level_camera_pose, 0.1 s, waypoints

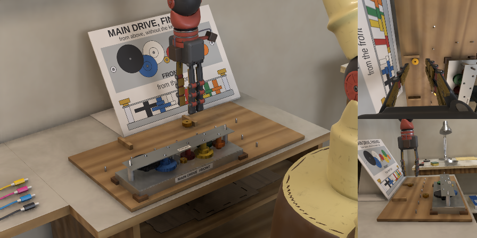R 3 643 1469, 1 100 -1, 59 -1 -80, 49. Camera 732, -1 43 90, 100 3 0
R501661617501600499559499420049

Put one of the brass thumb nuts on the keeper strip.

R501664617500600500559500419049
